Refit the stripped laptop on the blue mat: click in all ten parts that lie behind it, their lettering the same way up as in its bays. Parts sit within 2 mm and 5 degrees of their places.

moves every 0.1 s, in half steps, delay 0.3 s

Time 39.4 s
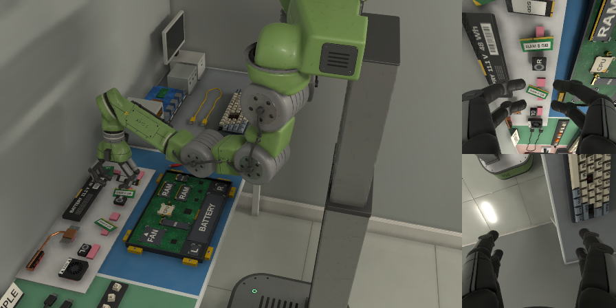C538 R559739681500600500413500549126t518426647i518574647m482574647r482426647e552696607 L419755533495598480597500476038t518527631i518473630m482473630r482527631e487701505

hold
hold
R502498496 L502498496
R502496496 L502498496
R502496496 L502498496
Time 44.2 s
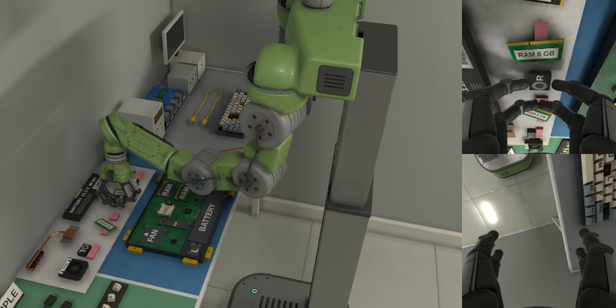C538 R560751681500600500413500549126t518426647i518574647m482574647r482426647e552707607 L419773532495598480597500476032t518525631i518477631m482493631r482507631e487715504

L502496498t500496499i500505498m500504498r500495498
L504486498i500507496m500505496r500494496
L510472499t500495498i500508497m500507497r500493496
L530466503t500494498i500508497m500507497
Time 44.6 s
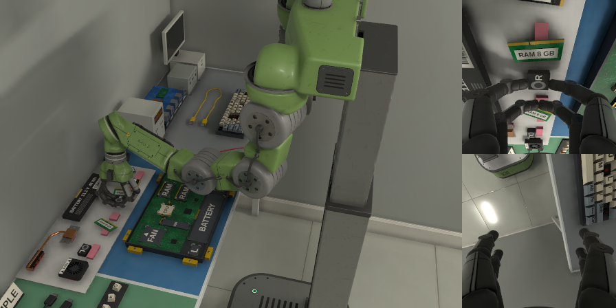C538 R560751681500600500413500549126t518426647i518574647m482574647r482426647e552707607 L419772532495598480597500476027t518520631i518477631m482493631r482506631e487715504

L553468510t500493497i500509497m500508496r500492496
L577480515i500510496m500508495r500491495
L592490519t500493496i500511495m500509495r500490495
L600498521
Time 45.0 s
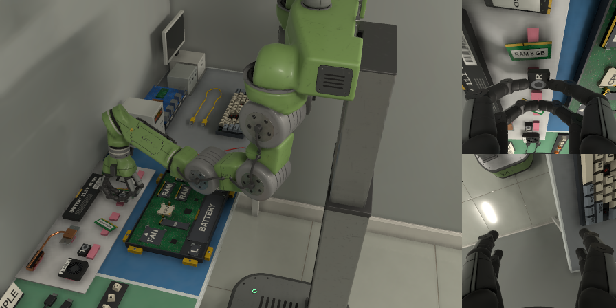C538 R560751681500600500413500549126t518426647i518574647m482574647r482426647e552707607 L423767533495598480597500476025t518519631i518478631m482494631r482506631e489714503

L602500522500502498500
L602500522e555504480
L604500522
L604500522
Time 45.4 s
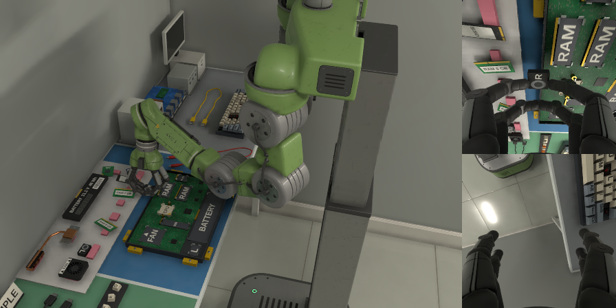C538 R560751681500600500413500549126t518426647i518574647m482574647r482426647e552707607 L443765538494598480597501476025t518519631i518478631m482494631r482505631e502715500

L604502522
L602502522
L602500522
L592500521500500498500
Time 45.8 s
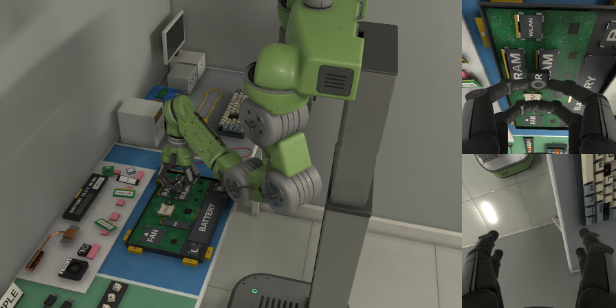C538 R560751681500600500413500549126t518426647i518574647m482574647r482426647e552707607 L466765543494598480597501475025t518519631i518478631m482494631r482505631e514715495

L583504517e515496492
L563514513
L543518509
L524512503
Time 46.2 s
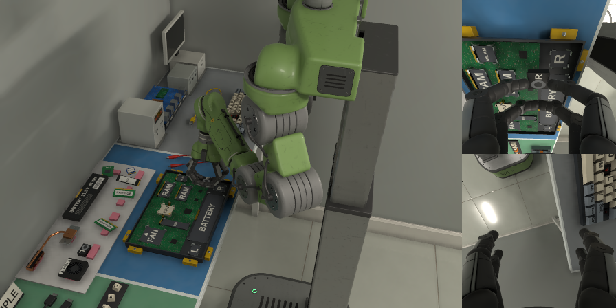C538 R560751681500600500413500549126t518426647i518574647m482574647r482426647e552707607 L487765548494598480597501475025t518519631i518478631m482494631r482505631e521712490

hold
hold
hold
hold
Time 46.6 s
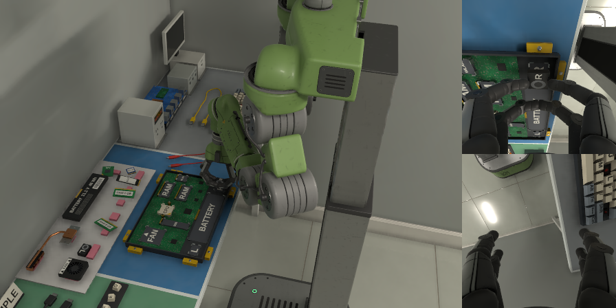C538 R560751681500600500413500549126t518426647i518574647m482574647r482426647e552707607 L495767550495598480597500475025t518519631i518478631m482494631r482505631e522713489

L500500500
L498500500
hold
L500500498
hold
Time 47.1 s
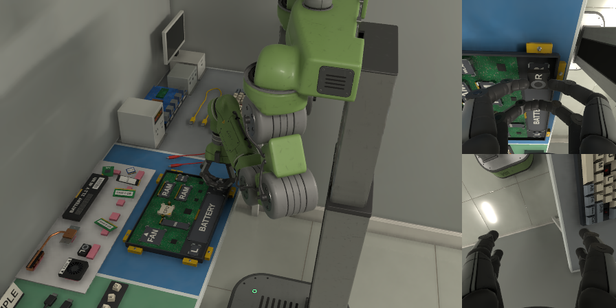C538 R560751681500600500413500549126t518426647i518574647m482574647r482426647e552707607 L495768550495598480597500475025t518519631i518478631m482494631r482505631e522713489

hold
L502506498502502500500
L502512500506502499500
L502514500
L502514498
L502510498502500500500
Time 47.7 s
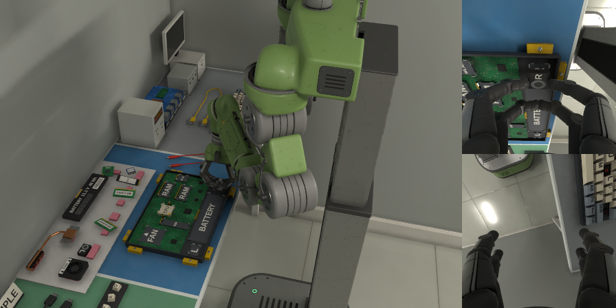C538 R560751681500600500413500549126t518426647i518574647m482574647r482426647e552707607 L494768550495598481597500475025t518519631i518478631m482494631r482505631e522713489

L500510498i500510496
hold
hold
hold
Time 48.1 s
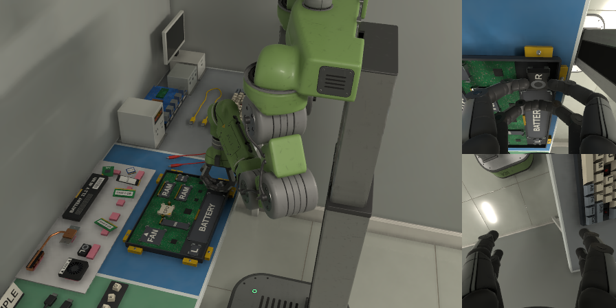C538 R560751681500600500413500549126t518426647i518574647m482574647r482426647e552707607 L495771550496598483597500474025t518519631i518478631m482494631r482505631e523715488

L500502498
L500504496500498498500
hold
hold
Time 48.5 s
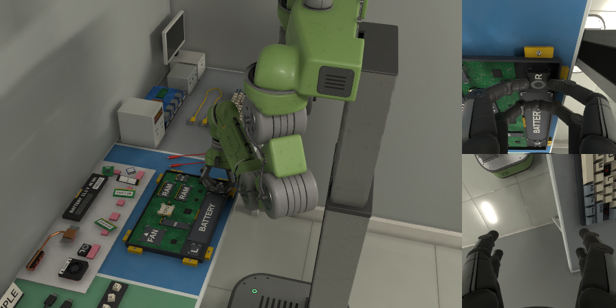C538 R560751681500600500413500549126t518426647i518574647m482574647r482426647e552707607 L495772550496599483597500474025t518519631i518478631m482494631r482505631e523715488

Lt500496498i500505498m500505497r500495497
Lt500499500i500501500m500501500r500499500
Lt500501500i500499500m500499500r500501500
Lt500502500i500498500m500498500r500502500
Lt500503500i500497500m500498499r500502499
Lt500504500i500497500m500497499r500503499
Lt500507500i500491500m500488500r500512500
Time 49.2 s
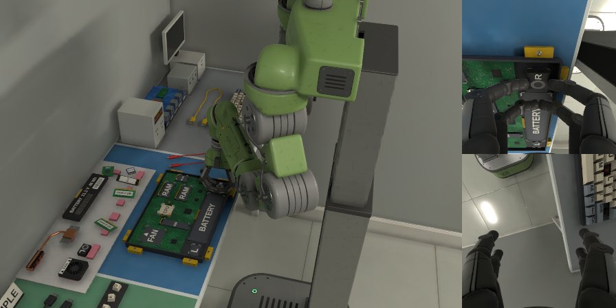C538 R560751681500600500413500549126t518426647i518574647m482574647r482426647e552707607 L495772550497599484597499475026t518519631i518477631m482493631r482507632e523715488

Lt500509500i500490503m500481500r500519500
Lt500505500i500493501m500484500
Lt500500499i500498499
Li500502498
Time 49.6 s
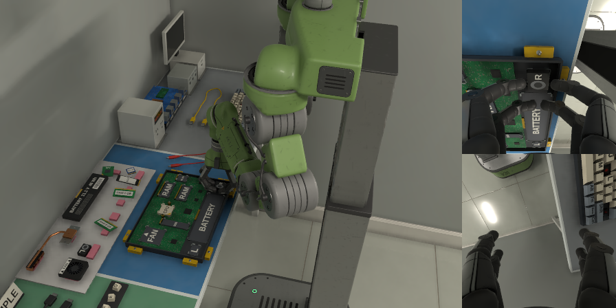C538 R560751681500600500413500549126t518426647i518574647m482574647r482426647e552707607 L495773550497599483597499475038t518525631i518472631m482486631r482513631e523716488

Li500504499
Li500505499
hold
L500498498i500503500
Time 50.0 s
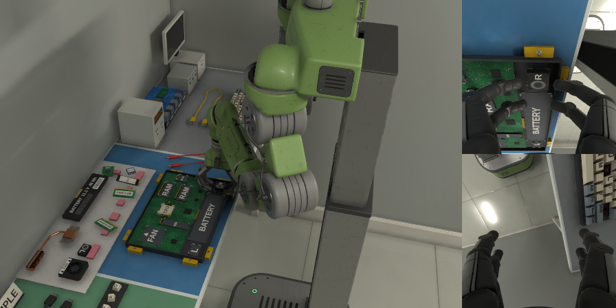C538 R560751681500600500413500549126t518426647i518574647m482574647r482426647e552707607 L495773550497599483597499475043t518527630i518468631m482473631r482527631e523716488

L500494498
L498492500
L494490501
L486492502498500502500
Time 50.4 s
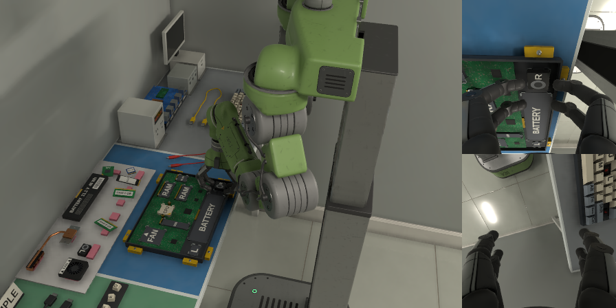C538 R560751681500600500413500549126t518426647i518574647m482574647r482426647e552707607 L495772550497599483597499475038t518527630i518473631m482473631r482527631e523716488

L475496505496500502500
L473500505496500502500
L479502504
L488510503498500502500
